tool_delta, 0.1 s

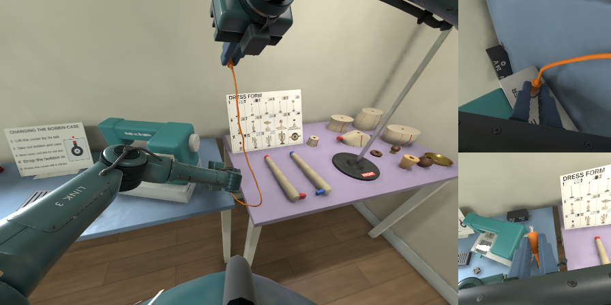R 2 40 373, -32 61 72, 93 7 35, 12. L -109 485 480, -57 48 67, -11 76 -64, 13. Base. Head 3 38. Camera 527, 0 61 79, 100 0 0

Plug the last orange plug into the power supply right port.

R500500500500500500488 L496500503500500500487 B500500500
